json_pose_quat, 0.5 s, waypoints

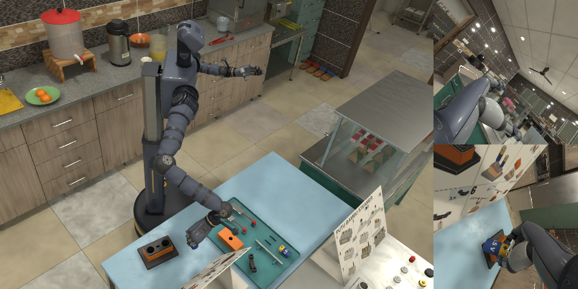R 139 -703 925, -39 33 -86, -57 -82 -6, 15, tips 15 25 124, 15 66 125, 6 43 66, -10 41 59, -20 37 55. L 462 313 1170, 50 -86 8, -80 -50 -33, 96, tips 15 12 123, 21 -106 124, 4 -106 125, -13 -107 122, -28 -104 102. Base. Camera 115 -1612 2308, 7 74 -67, 100 -1 9
{"right": {"position": [0.139, -0.703, 0.925], "rotation": [0.105, -0.923, 0.278, 0.245], "gripper": 0.015, "thumb": [0.015, 0.025, 0.124], "index": [0.015, 0.066, 0.125], "middle": [0.006, 0.043, 0.066], "ring": [-0.010, 0.041, 0.059], "little": [-0.020, 0.037, 0.055]}, "left": {"position": [0.462, 0.313, 1.170], "rotation": [0.257, 0.521, -0.432, 0.690], "gripper": 0.096, "thumb": [0.015, 0.012, 0.123], "index": [0.021, -0.106, 0.124], "middle": [0.004, -0.106, 0.125], "ring": [-0.013, -0.107, 0.122], "little": [-0.028, -0.104, 0.102]}, "base": [0.000, 0.000, 0.000]}

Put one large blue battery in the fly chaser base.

{"right": {"position": [0.024, -0.724, 0.915], "rotation": [0.121, -0.874, 0.236, 0.408], "gripper": 0.000, "thumb": [0.016, 0.046, 0.118], "index": [0.018, 0.047, 0.119], "ring": [-0.010, 0.040, 0.059], "little": [-0.019, 0.037, 0.056]}, "left": {"position": [0.463, 0.314, 1.170]}}
